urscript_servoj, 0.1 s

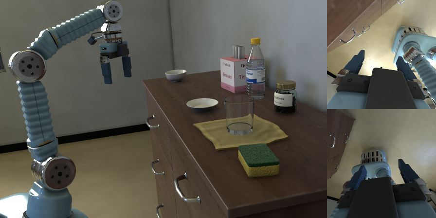R joints -19 11 7 63 -21 114 19, 424 -203 129, 0 0 -100, 0 -100 0, 94. L joints 73 -26 10 79 -5 108 -66, 151 474 127, 0 0 -100, 0 -100 0, 94. Torso joints 234. Camera 926 -362 354, -55 78 -30, 83 55 -9
servoj([-0.3350, 0.2005, 0.1194, 1.0953, -0.3684, 1.9815, 0.3284]) # right
rq_move(0) # right
servoj([1.2815, -0.4454, 0.1777, 1.3767, -0.0818, 1.8890, -1.1467]) # left
rq_move(0) # left
set_torso([0.234])

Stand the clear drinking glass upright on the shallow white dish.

servoj([-0.3356, 0.2015, 0.1197, 1.0925, -0.3691, 1.9833, 0.3284]) # right
servoj([1.2821, -0.4395, 0.1817, 1.3681, -0.0824, 1.8919, -1.1435]) # left
